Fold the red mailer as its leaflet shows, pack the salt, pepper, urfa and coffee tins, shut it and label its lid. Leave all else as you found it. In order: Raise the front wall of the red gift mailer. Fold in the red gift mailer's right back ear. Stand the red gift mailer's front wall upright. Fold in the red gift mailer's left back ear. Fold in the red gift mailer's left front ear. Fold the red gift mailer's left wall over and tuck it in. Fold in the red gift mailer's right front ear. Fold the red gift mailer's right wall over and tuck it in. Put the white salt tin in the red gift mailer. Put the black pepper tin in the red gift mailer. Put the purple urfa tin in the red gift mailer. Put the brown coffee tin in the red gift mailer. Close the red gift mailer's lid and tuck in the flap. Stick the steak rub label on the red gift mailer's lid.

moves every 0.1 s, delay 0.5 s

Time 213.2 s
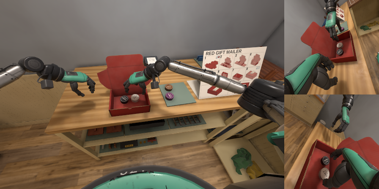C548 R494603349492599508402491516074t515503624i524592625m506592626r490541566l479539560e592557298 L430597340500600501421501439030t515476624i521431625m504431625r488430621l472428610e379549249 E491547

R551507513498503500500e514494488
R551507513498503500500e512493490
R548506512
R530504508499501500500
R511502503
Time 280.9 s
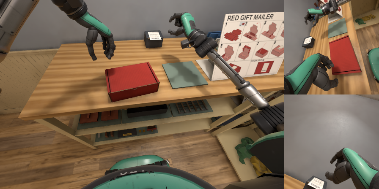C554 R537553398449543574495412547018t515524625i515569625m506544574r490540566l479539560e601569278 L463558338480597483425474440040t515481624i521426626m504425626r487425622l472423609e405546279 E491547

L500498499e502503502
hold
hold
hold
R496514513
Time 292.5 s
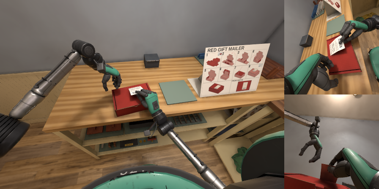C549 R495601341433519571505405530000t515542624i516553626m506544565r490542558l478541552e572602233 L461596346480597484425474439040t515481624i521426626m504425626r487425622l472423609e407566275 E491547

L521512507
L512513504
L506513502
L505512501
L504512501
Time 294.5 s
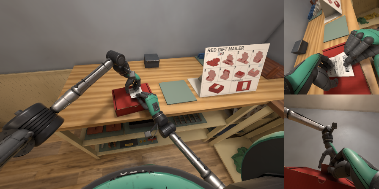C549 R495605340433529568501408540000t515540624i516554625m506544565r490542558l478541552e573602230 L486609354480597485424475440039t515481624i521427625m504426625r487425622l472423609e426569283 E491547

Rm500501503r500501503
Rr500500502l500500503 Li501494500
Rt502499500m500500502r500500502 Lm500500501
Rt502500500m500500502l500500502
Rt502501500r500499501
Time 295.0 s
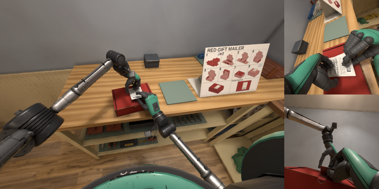C549 R495605340433529569501408540008t514530624i515562625m507543569r490542560l478540554e574602230 L486609354480597485424475440040t515481624i521427625m504425625r487425622l472423609e426569283 E491547

Rt502502501r500499501
Li500496501
Rt502502501r500499501
hold
R500500500t502502500
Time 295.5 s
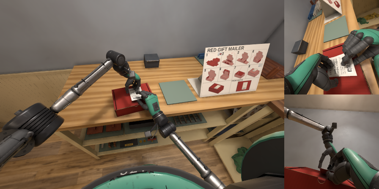C549 R495605340433529568501408540014t514525624i515564625m507544573r490542564l478539559e574602230 L486609354480597485424475440041t515481624i521425625m504425625r487425622l472423609e426569283 E491547

R500500499t500501500 L499505500i500497501m500500499
R501500496 L499506500
R502499493t499500500
R504499490
R504498487
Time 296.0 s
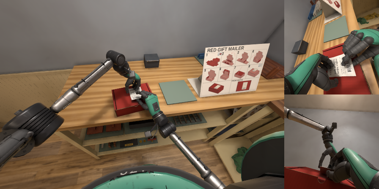C549 R495605340433529568501408540011t516528625i515564625m507544574r490540566l478539560e574602230 L486609354480597485424475440041t515481624i521425625m504425626r487425622l472423609e426569283 E491547

R504498485 Li500495500
R505497484
R505498484
R503499490
hold
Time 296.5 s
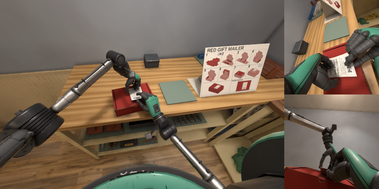C549 R496605337433529569501408540010t516529625i515564625m507544574r490540566l478539560e574601228 L486609355481597485424476440040t515481624i521426626m504425625r487425622l472423609e426569283 E491547

Li500495501
hold
hold
R501500501499500499500t499502500
R507499504498501493500t499506499i500495500
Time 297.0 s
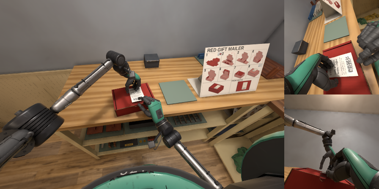C549 R498604329433529569501409540010t516529625i515564625m507544574r490540566l478539560e577598221 L486609355481597485424476440040t515481624i521426625m504425625r487425622l472423609e426569283 E491547

R514497507497503487500
R518496508496503483500t500502500i500497500
R519496508496503482500t501510497i502491497m500500499r500500499l501500499
R519496510496504482500t500501500i500499500m500500501r500501500l501500500 Li500495502
R518497512496504484500t501506498i501493498m500499500r500500499l500500499
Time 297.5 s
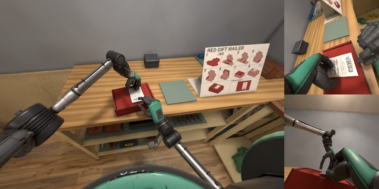C549 R498604329433530568501409541010t516530625i515564625m507544574r490540566l478539560e577598221 L486609354481597485424476440040t515481624i521426625m504425625r487425622l472423609e426569283 E491547

R516501515497502488500t501514495i502485494m500500497r500500497l500500497
R514505518499501492500t500501500i500499500m499500500r500499500l500499500 Li500494501
R511508519499501496500t499494502i499506502r500500502l500500501 Li500494500
R507509517i499506502m500500502r500500502
R504509511
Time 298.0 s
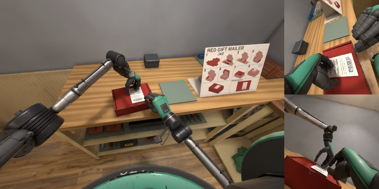C549 R507603333448551569478414547000t515539623i517555624m507544574r490540566l479539559e584596220 L486609354481597485424476440040t515481624i521426625m504425625r487425622l472423609e426569283 E491547

R501509504
R500509500
R499509500
Li500493501
hold
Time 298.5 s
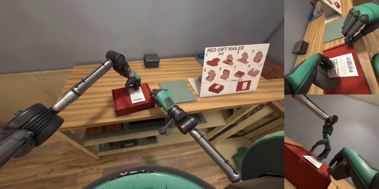C549 R514606341457559568469419550000t515537624i516557625m506544574r490540566l478539559e589595227 L486609354481597485424476440040t515481624i521426626m504425625r487425622l472423609e426569283 E491547

Rt501497501
R500502501t501496501 Li500494500
R500503501
R500505501t501495501
R500507501 L499504498
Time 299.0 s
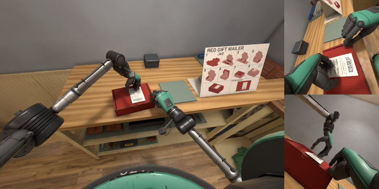C549 R514610342457559569469419550000t514538624i516558625m506544574r490540566l478539559e588595228 L486609355481597485424476440040t515481624i521426625m504425625r487425622l472423609e426569283 E491547

R499507501t501493502 L502504488
L506505478i501495501
Rt501490503 L508505471
Rt501488503 L509506469
Rt501487503 L511507470i502498501
Rt501486503 L515507476i502499501e499505496
R500506501t501485503 L517505491i502499501
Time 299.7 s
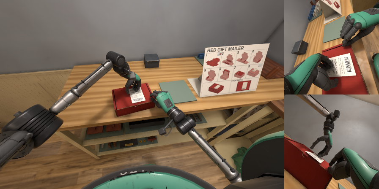C549 R514610342457558569469419549000t515541623i516558625m506544574r490540566l478539559e588595227 L487609352481597485424476440041t515481624i520423625m504425625r487425622l472423609e425570283 E491547

Rt501484503 L517504507
Rt501484504 L509503520i501495501
Rt501483504 L499502528i500493501m500500501
Rt501482504 L492502531i500492501
Rt501481503 L489502531i500492501
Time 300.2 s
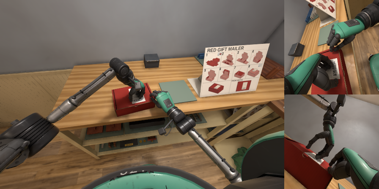C549 R514610342457558569469419549000t515540623i516558625m506544574r490540566l478539559e588596228 L493610339481597486424476439040t515481624i521426625m504425625r487425622l472423609e422574278 E491547

Rt501480503 L487502529i499492501
R500507501t501480503 L484503526i499492501
Rt501479503 L478503514
R500507501499500499500t500478503 L472504502
L470505492i499495500
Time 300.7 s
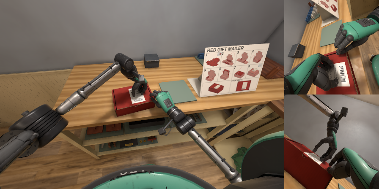C549 R514610342456558569469419549000t515540624i516558625m506544574r490540566l478539559e588596228 L494609350480597484424475440039t515481624i522428625m504426625r487425622l472423609e428570283 E491547

Rt499478503 L473506486i498499500
Rt499477503 L485507478i498503500
L497507473i499506500
L505507469i500507500
Rt500477503 L507507469i501505500
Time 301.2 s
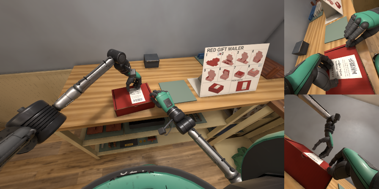C549 R514610342456558569469419549000t516538624i516558625m506544574r490540566l478539559e588596228 L485608357481597485424476440043t515481624i522419626m504426626r487425622l472423609e428567285 E491547

Rt499476503 L507506469i501503500
L507506471
L505505481i502499500
Rt499475503 L502504491m500499500
hold
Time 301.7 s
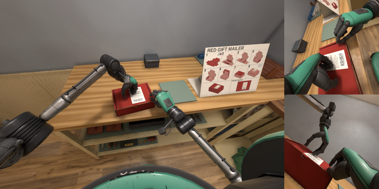C549 R514609342456558569469419549000t515537624i516558625m506544574r490540566l478539559e588596228 L482609345481597486424476439041t515481624i519425626m504426626r487425622l472423609e419572278 E491547

Li501497500
R501507500t499475503 L500502500
R501499500t499474503 L500493499i501496500
R501488500t499471502i499503500 L499483499t500502500i500494501m500496501r500498500l500498500
R505478501t499467500i499509500 L495472499i500497500m500497500
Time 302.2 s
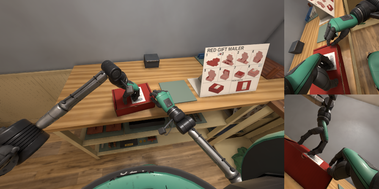C549 R514609342456558569469418549000t515537624i516558625m506544574r490540566l478539559e588596228 L485610336480597485424476440039t515481624i521428625m504426625r487425622l472423609e416575274 E491547

R512472503t499467496i499514500 L489468498i499500500m500499500e490486505
R524468508t500476495i500515500 L476467494
R534467512t499491497i500510500 L465468492
R539467514t500514501 L459468490
R538469514t500521502 L460470491
R524480509t500518501 L474480494
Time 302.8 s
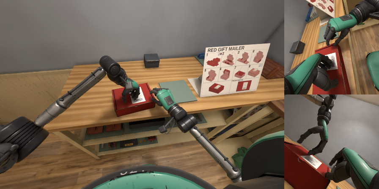C549 R515604342457559568468419550022t515516626i515561625m506544574r490540566l478539559e590595228 L484604335480597484424475440044t515482624i522423625m504423626r487424622l473422609e415573275 E491547

R509492503
hold
hold
L499500500
R500500500
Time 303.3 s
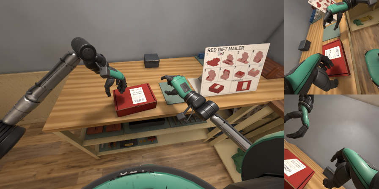C549 R531588348457559568468419550037t515508624i515576625m506544574r490540566l478539559e606583234 L468587331480597485424475440044t515483624i521424625m504424625r487423622l473421609e403567271 E491547

hold
hold
hold
hold
hold
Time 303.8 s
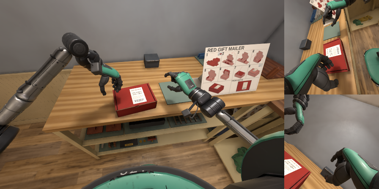C549 R533586349457559568468419550028t515517624i515576625m506544574r490540566l478539559e608582234 L465586330480597484424474440044t515483624i521424625m504424625r487423622l473421609e402566271 E491547

hold
hold
hold
hold
hold
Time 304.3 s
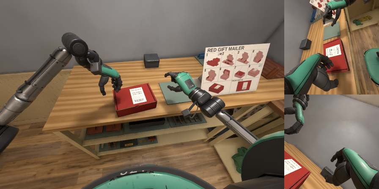C549 R533586349457559568468419550028t515517624i515576625m506544574r490540566l478539559e608582234 L465586330480597484424474440044t515483624i521424625m504424625r487423622l473421609e402566271 E491547

hold
hold
hold
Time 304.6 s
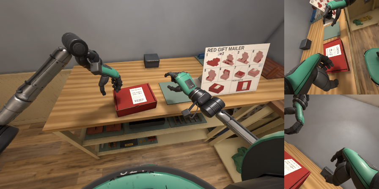C549 R533586349457559568468419550028t515517624i515576625m506544574r490540566l478539559e608582234 L465586330480597484424474440044t515483624i521424625m504424625r487423622l473421609e402566271 E491547

hold
hold
R500500500
done
